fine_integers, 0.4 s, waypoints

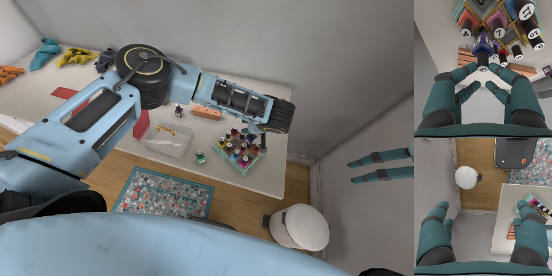R 315 -367 292, 0 0 -100, 0 100 0, 112, tips 19 -66 131, 19 66 131, -19 66 131, -19 -66 131. L 503 -93 145, 49 10 -87, -20 98 0, 17, tips 19 16 131, 19 -17 131, -19 -12 130, -19 12 130. Base. Camera 120 -14 640, 51 14 -85, 23 -97 -2
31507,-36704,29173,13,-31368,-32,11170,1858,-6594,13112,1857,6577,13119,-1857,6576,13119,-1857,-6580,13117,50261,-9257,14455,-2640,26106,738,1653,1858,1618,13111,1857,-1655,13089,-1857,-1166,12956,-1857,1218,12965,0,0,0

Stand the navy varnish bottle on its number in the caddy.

31499,-36665,29200,46,-31412,-38,11170,1858,-6584,13116,1857,6567,13122,-1857,6567,13122,-1857,-6568,13122,50261,-9257,10055,-2797,26056,760,44,1858,708,12796,1857,-264,12598,-1857,-315,12647,-1857,366,12655,50,7,0
